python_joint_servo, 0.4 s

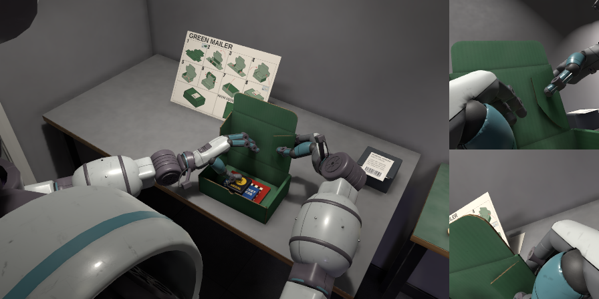R joints 34 13 -12 84 62 -59 29, 770 -25 166, -7 88 -46, 100 3 -9, 3, tips 22 43 151, 30 66 153, 6 67 153. L joints 21 31 -33 97 22 -1 29, 705 68 102, 57 -58 -58, -66 10 -74, 81, tips 21 -7 151, 30 -108 154, 7 -107 154. Torso joints 562. Base. Camera -34 -365 900, 62 43 -66, 58 -81 2
right.servo_j([0.593, 0.219, -0.216, 1.473, 1.085, -1.022, 0.497])
right.gripper.move(0.003)
right.move_thumb(0.022, 0.043, 0.151)
right.move_index(0.030, 0.066, 0.153)
right.move_middle(0.006, 0.067, 0.153)
left.servo_j([0.360, 0.540, -0.579, 1.684, 0.389, -0.014, 0.513])
left.gripper.move(0.081)
left.move_thumb(0.021, -0.007, 0.151)
left.move_index(0.030, -0.108, 0.154)
left.move_middle(0.007, -0.107, 0.154)
torso.move(0.562)
base.move(0.000, 0.000, 0.000)

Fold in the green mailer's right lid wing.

right.servo_j([0.594, 0.219, -0.216, 1.474, 1.084, -1.024, 0.500])
right.gripper.move(0.000)
right.move_thumb(0.024, 0.062, 0.144)
right.move_index(0.029, 0.046, 0.145)
right.move_middle(0.007, 0.054, 0.148)
left.servo_j([0.365, 0.541, -0.585, 1.676, 0.391, -0.014, 0.514])
left.gripper.move(0.094)
left.move_thumb(0.018, 0.004, 0.149)
left.move_index(0.030, -0.109, 0.154)
left.move_middle(0.005, -0.110, 0.154)
